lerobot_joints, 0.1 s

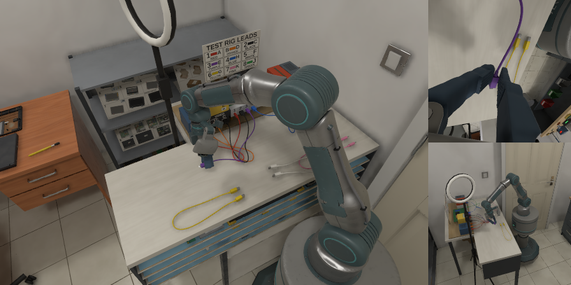R joints -21 25 97 10 74 -69, 462 212 120, -31 5 -95, -95 6 32, 12. Torso joints 90. Base. Camera -101 427 873, 63 -27 -73, -45 -89 -6
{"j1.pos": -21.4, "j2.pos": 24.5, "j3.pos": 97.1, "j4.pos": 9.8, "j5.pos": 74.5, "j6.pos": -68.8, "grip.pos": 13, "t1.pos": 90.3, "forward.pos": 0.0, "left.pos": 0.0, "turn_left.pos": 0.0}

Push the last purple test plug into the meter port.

{"j1.pos": -14.0, "j2.pos": 21.8, "j3.pos": 97.5, "j4.pos": 12.6, "j5.pos": 75.2, "j6.pos": -58.9, "grip.pos": 0, "t1.pos": 90.3, "forward.pos": 0.0, "left.pos": 0.0, "turn_left.pos": 0.0}
